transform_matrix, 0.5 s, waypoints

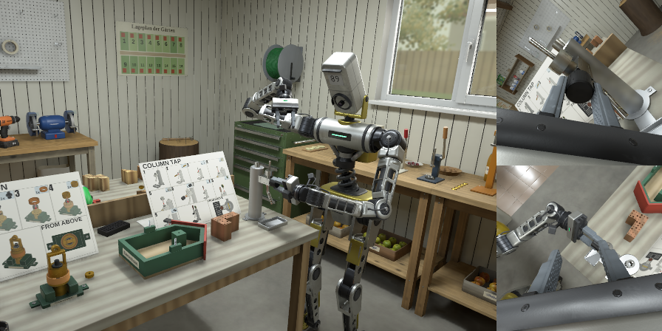R 368 -106 425, 44 50 -74, 75 -67 0, 52. L 448 -74 189, -5 -100 0, -43 2 -90, 34. Base. Camera 1604 899 672, -69 -68 -26, -71 70 4
right matrix: 0.496 0.746 0.445 0.368 0.556 -0.666 0.498 -0.106 0.667 0.001 -0.745 0.425; gripper: 0.052
left matrix: -0.901 -0.432 -0.052 0.448 0.047 0.021 -0.999 -0.074 0.432 -0.902 0.001 0.189; gripper: 0.034
base: 0.000 0.000 0.000

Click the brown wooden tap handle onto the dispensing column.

right matrix: 0.496 0.746 0.445 0.368 0.556 -0.666 0.498 -0.106 0.667 0.000 -0.745 0.425
left matrix: -0.854 -0.517 -0.060 0.447 0.053 0.028 -0.998 -0.074 0.518 -0.855 0.003 0.189; gripper: 0.045
